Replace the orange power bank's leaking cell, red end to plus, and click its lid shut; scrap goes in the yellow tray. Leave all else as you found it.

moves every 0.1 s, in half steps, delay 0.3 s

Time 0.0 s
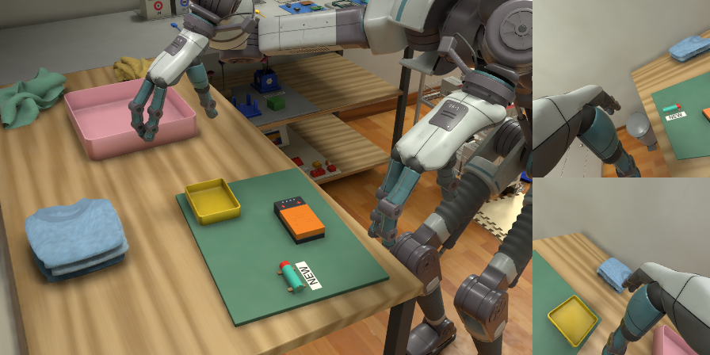C533 R458624488501600500421500439119t521486652i530630654m506630655e482624606 L552615404500600500579500561119t522514652i530370654m506370654e665602363

hold
B498503496
B494510487
B488518475
B483525466
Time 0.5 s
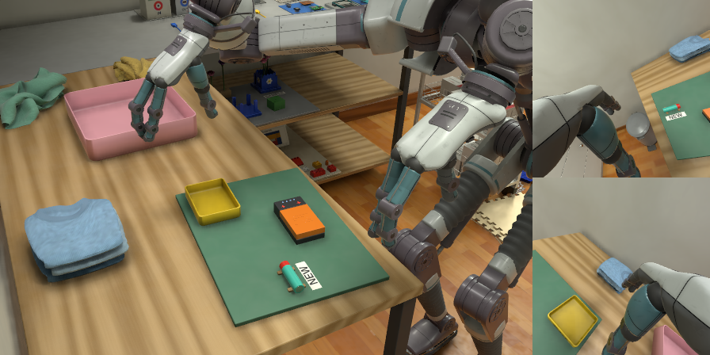C533 R458624488501600500421500439119t521486652i530630654m506630655e482624606 L552615404500600500579500561119t522514652i530370654m506370654e665602363

B481529463
B483527466
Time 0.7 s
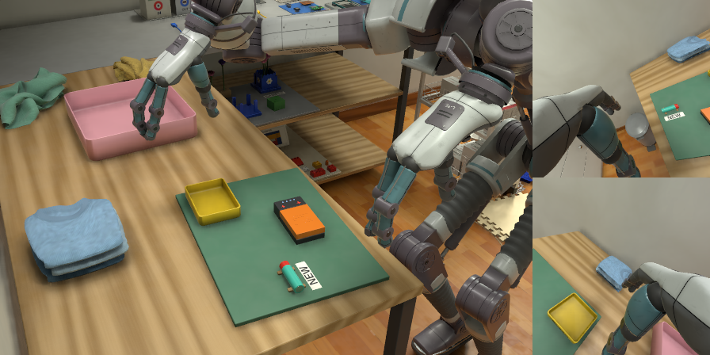C533 R459624491501600500419501441119t521486652i530630654m506630655e485624607 L551615405500600500581500559119t522514652i530370654m506370654e664602362

B487521473
B493511485
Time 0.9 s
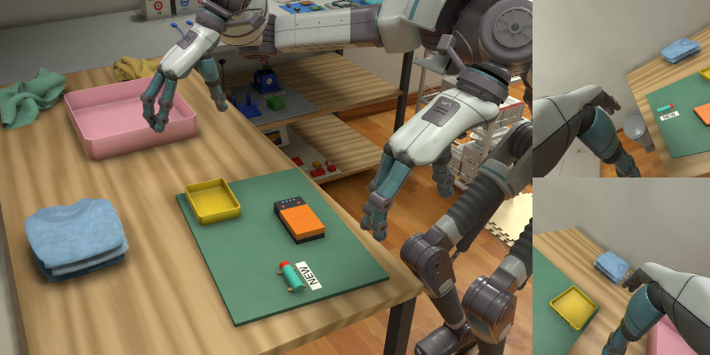C533 R462624496501600500417501444119t521486652i530630654m506630655e494624613 L551615407500600500583500556119t522514652i530370654m506370654e661602359

hold
hold
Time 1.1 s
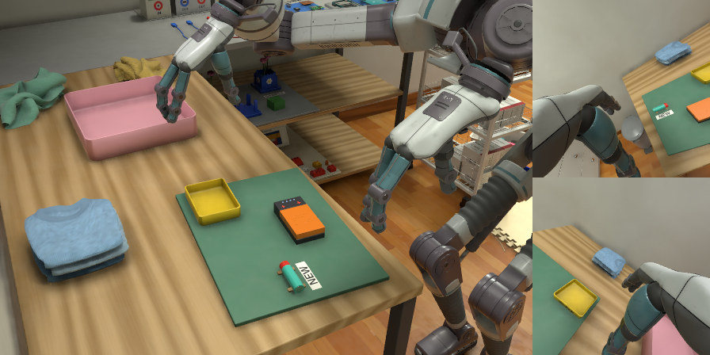C533 R469623505500600499414500449119t521486652i530630654m506630655e504624618 L552615410500600500586500551119t522514652i530370654m506370654e658602356

hold
hold
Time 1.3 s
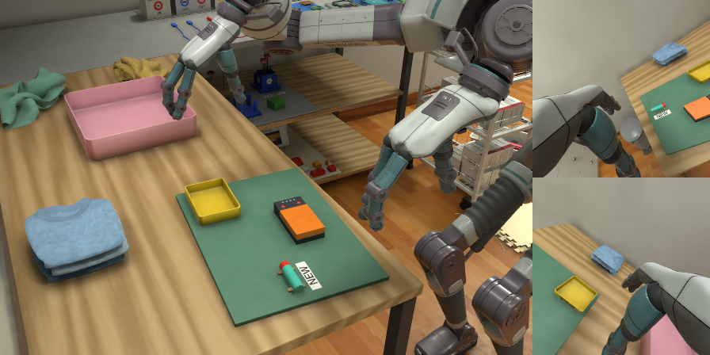C533 R470623507500600500413500451119t521486652i530630654m506630655e510624621 L551615411500600500587500549119t522514652i530370654m506370654e657602355

hold
hold
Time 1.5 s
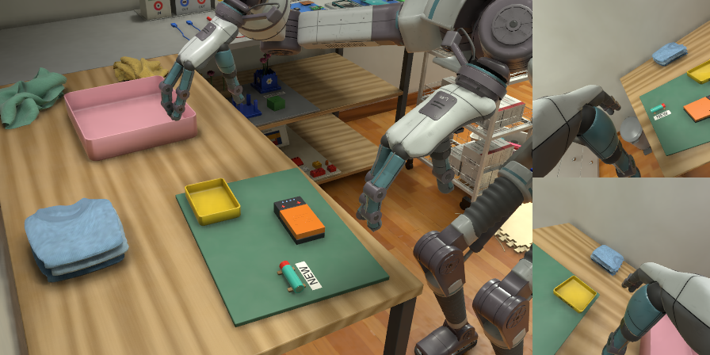C533 R469624507501600499413500451119t521486652i530630654m506630655e510624621 L550615411500600500587500549119t522514652i530370654m506370654e657602355

hold
hold
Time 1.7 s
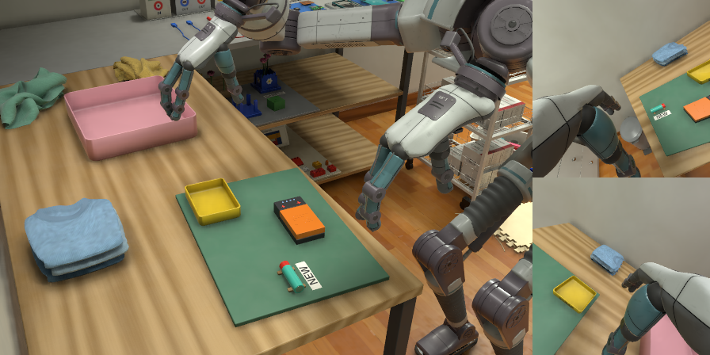C533 R469624507501600500413500451119t521486652i530630654m506630655e509624621 L550615411500600500587500549119t522514652i530370654m506370654e656602355

Ri499500500m500498500
Ri497500500m500476498
Ri494500500m500446482
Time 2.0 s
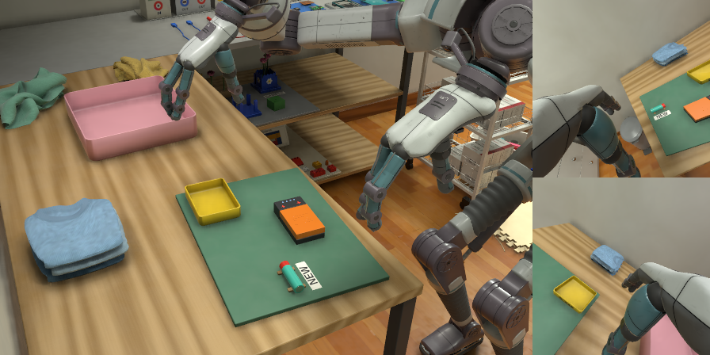C533 R469624507501600500413500451119t521486652i530630654m506630655e509624621 L551615411500600500587500549119t522514652i530370654m506370654e657602355

Ri493500499m502433454
Rm503450448
Rm502477462
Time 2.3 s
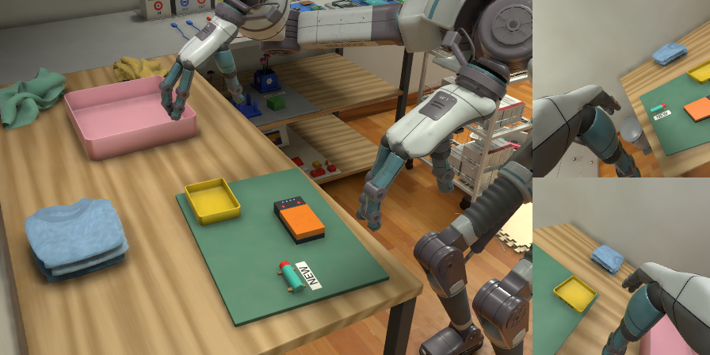C533 R469624507500600500413500451119t521486652i529630654m506629654e509624621 L551615411500600500587500549119t522514652i530370654m506370654e657602355

Rm501494484
Rm500498492
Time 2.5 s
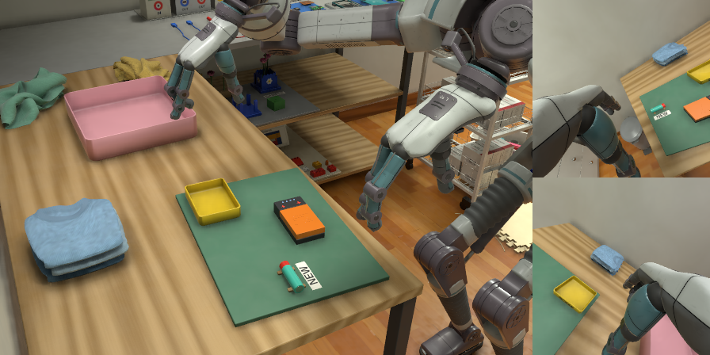C533 R469624507500600500413500451096t521486652i524628653m506577636e509624621 L551615411500600500587500549119t522514652i530370654m506370654e657602355

Ri499499500m500500494
R506502496498500498500t500503501i499496500 L495504508t500497501i500503501m500504500
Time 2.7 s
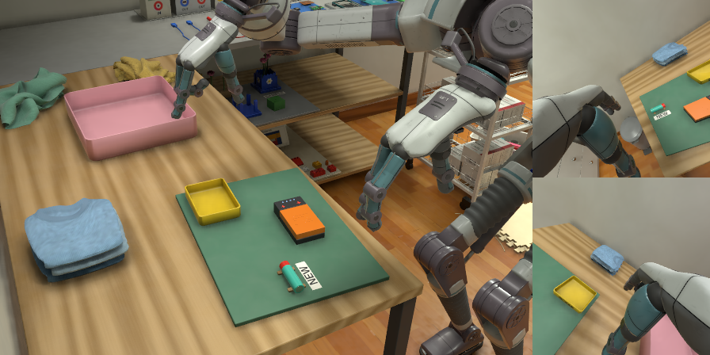C533 R469624507500600500413500451084t521486652i522626654m508556603e509624621 L551615411500600500587500549119t522514652i530370654m506370654e657602355

R515506491492500495500t500507501i499493500 L483512521500502500500t500493501i500507501m500507500
R531514480485500489500t500510501i500493499 L467524540500504500500t500490501i500510501m500510500
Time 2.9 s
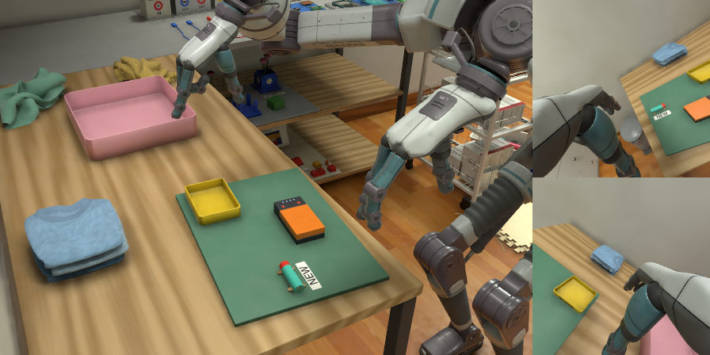C533 R469624507500600500413500451083t521486652i522625654m508554598e509624621 L551615411500600500587500549119t522514652i530370654m506370654e657602355

R546522471479500483500t500511501i500493499 L450534560500506500500t500489500i500511500m500511500
R556526464475498482500t500510500i500493499 L441542574500506500500t500490500i500510500m500511500e407518517
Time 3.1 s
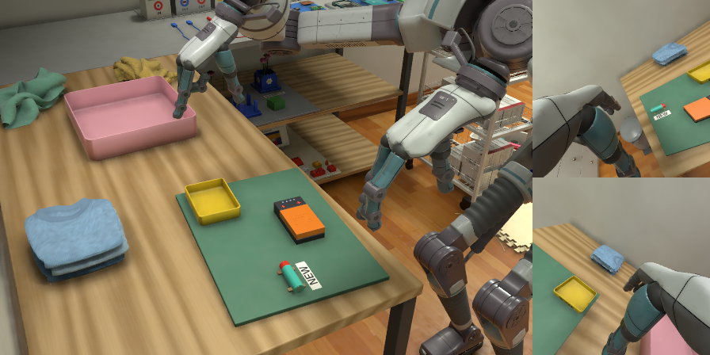C533 R470624507501600499413500451081t521487652i521621655m508555594e510625621 L550615412500600500587500550119t522513652i530371654m506370654e656602355

R561528460471498480500t500511500i500492500 L436546581500506500500t500490500i500510500m500511500e401518521
R565528459468498478500t500511500i500490500 L436546583500506500500t500496500i500501500m500501500
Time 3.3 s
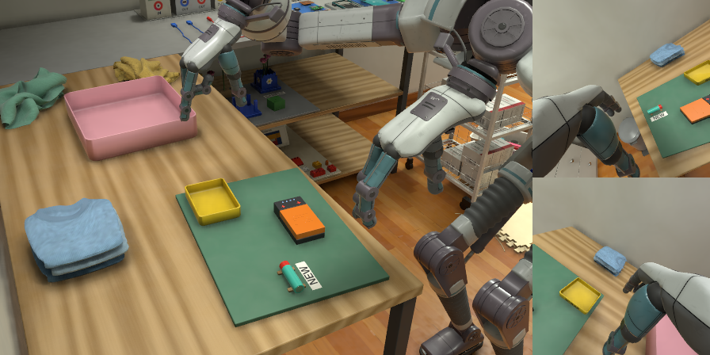C533 R473625505504600494413501451072t522493653i521616655m508555593e510626621 L547617415500600500588500548109t522507653i530378655m506376654e651604355

R567528459468500476500t500511500i500489500 L438550581500508500500t500492500i500503500m500502500
R567532457468500476500t500511500i500489500 L439558576500508500500t500497500i500501500m500502500
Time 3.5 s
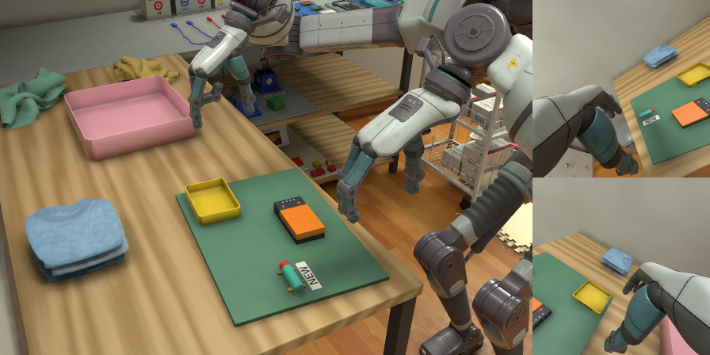C533 R479627501510598486413502450064t522499653i521612655m508555593e512629622 L542622423500600500589500546096t522500653i530385655m506384654e642606357

R565536455468498476500t500510500i501489500 L443566572500506502500i500504500m500505500e422534536
R565542457468498478500t500510500i501490500 L449570566500506502500t500498500i500501500m500501500e436534533
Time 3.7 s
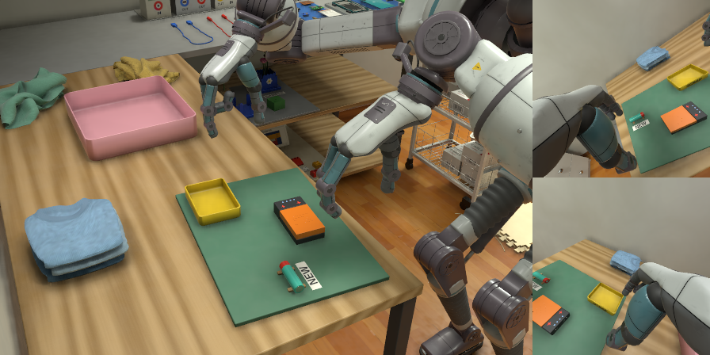C533 R484630497516596478414503450056t522504653i521608655m508555593e514633624 L537625429501600500589499545087t522496653i530389655m506388654e631608360

R567550457468498478500t500509500i500495500 L456566557t500493500i500503500m500502500e448534530
R563554459468500478500t500499500i500499500 L469554542500504502500t499500500i500499500m500501500
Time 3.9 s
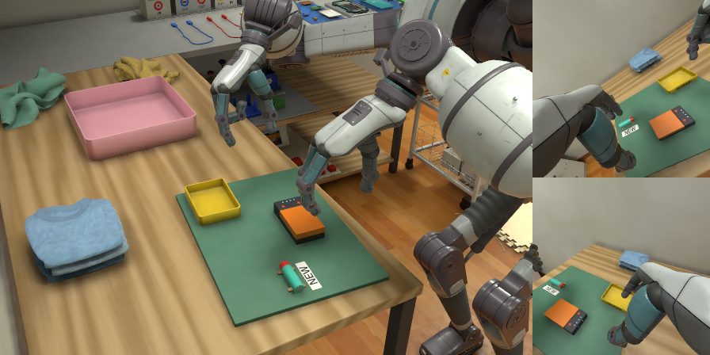C533 R493633491525590465414505449044t522513653i521599655m508555593e516637625 L529632439501600500591499542083t522492653i530389655m506388654e621611364

R556552464473500482500t500502499i500495499m500500498 L480536525i500501500
R540540473481500485500t499500500i500498500m501500500 L489518513
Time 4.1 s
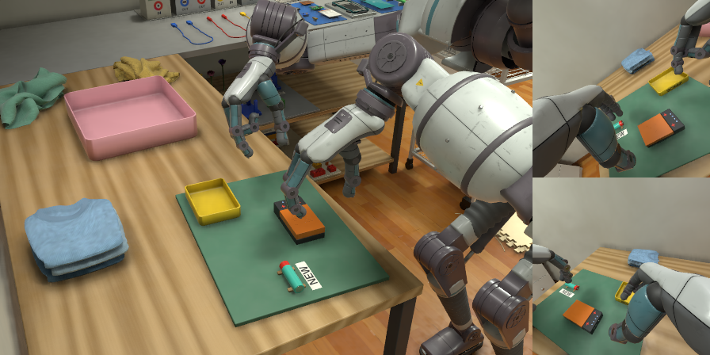C533 R500637486532584456415506448035t522518653i522593655m508555593e519643627 L523639446501600500592499540081t522492653i530391655m506391654e614614367

R527526484487500491500t500505500 Lt500502500
R513514491492500495500t500505500m500500501 L500502502
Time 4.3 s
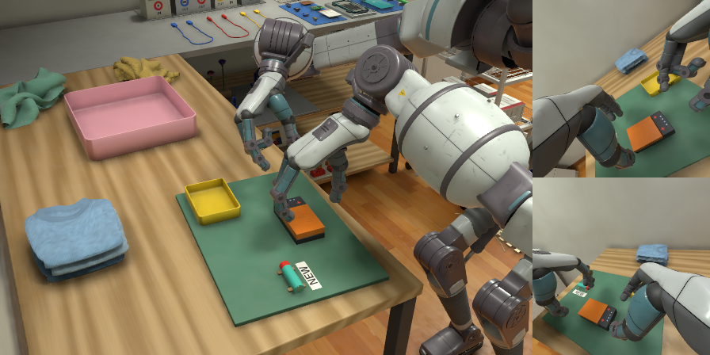C533 R507642482538576448415506447030t522522653i522591655m508555593e524649629 L520645452500600500592500539077t522488653i530392655m506391654e610618370

R506508496i500496500m499500500
R502504498t500507499i501492499m500500496
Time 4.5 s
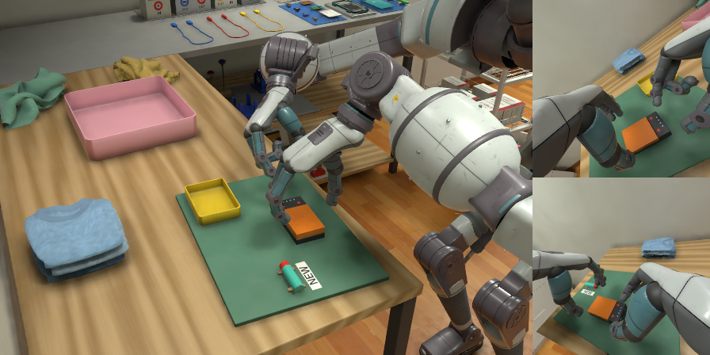C533 R512646478542570442416507447029t521522653i522589654m508554592e527654629 L518647453500600500592500538079t521491653i530391655m506391654e608619371

Rt499500500i500499500m499500500
Rt500499500i500503500m500500501
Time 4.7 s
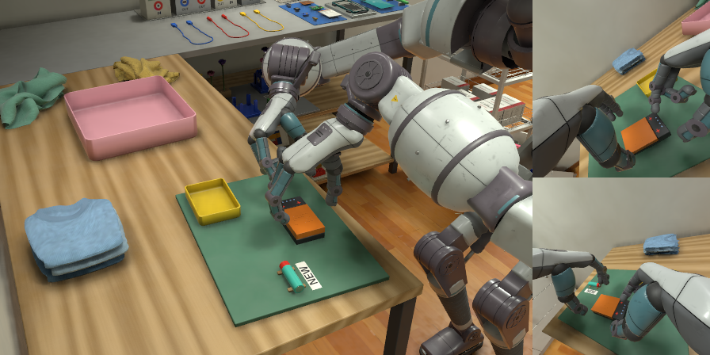C533 R513648477544567440416507447027t521524653i522590655m509554593e529656630 L518648453500600500592500538080t521492653i530392655m506391654e608620371

hold
Rt500499500 Li500499500
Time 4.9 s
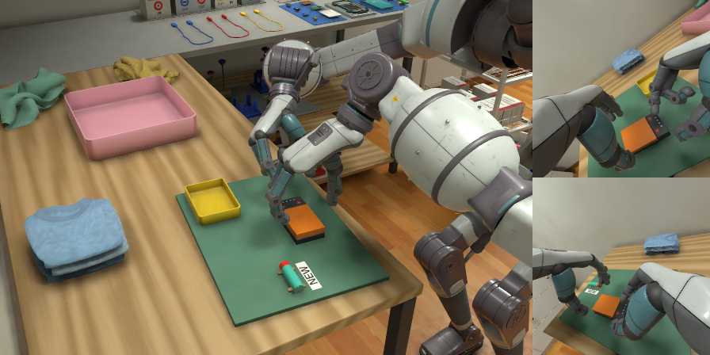C533 R513648477544567440416507447023t522527653i522586655m508554592e529656630 L518648453500600500592500538080t521492653i530392655m506391654e608620371

L497506508t500496500i500503500m500504500
L491514521t500495500i500504500m500505500
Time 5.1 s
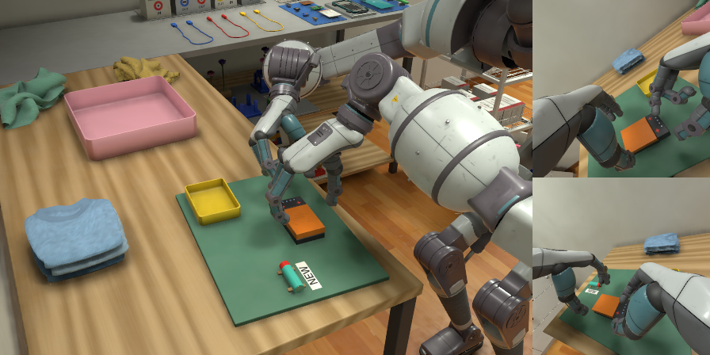C533 R514648477544567440416507447022t521527653i523587655m508554592e529656630 L518648453500600500592500538080t521492653i530392655m506391654e608620371

L488528527m500505500
L488540525t500496500i500504500m500505500
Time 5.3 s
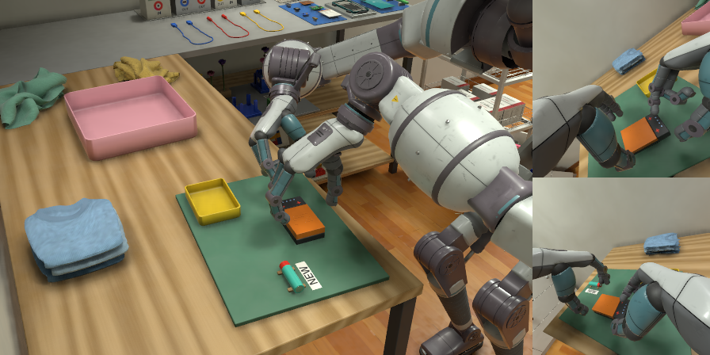C533 R514648477544567440416507447025t521526653i523589655m508554593e529656630 L518648453500600500592500538080t521492653i530392655m506391654e608620371

L493544517t500496500i500504500m500505500e491518509
L496540506t500496500i500504500m500505500
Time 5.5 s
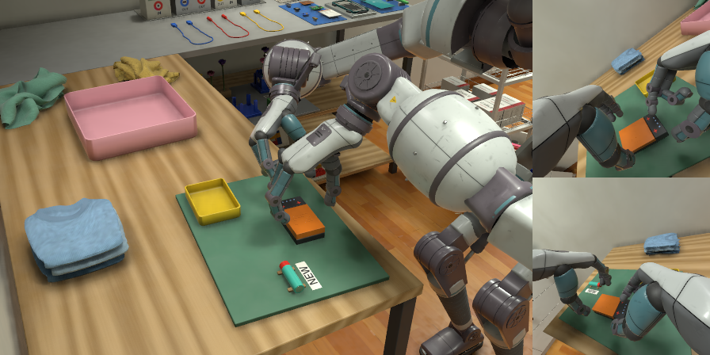C533 R514648477544567440416507447025t521526653i523589655m508554593e529656630 L518648454500600500592500538077t521490653i530393655m506393655e607621372

L500526502t500496500i500505500m500505500
L500512500500500500500t500496500i500505500m500505500
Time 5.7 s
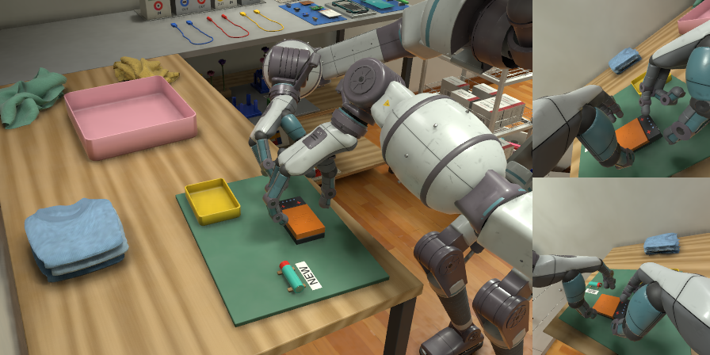C533 R514648477544567440416507447025t521526653i523589655m508554593e529656630 L517652457500600500592500538071t521488653i530395655m506396655e605623374

L500502500t500496500i500505500m500505500
Lt500496500i500505500m500505500
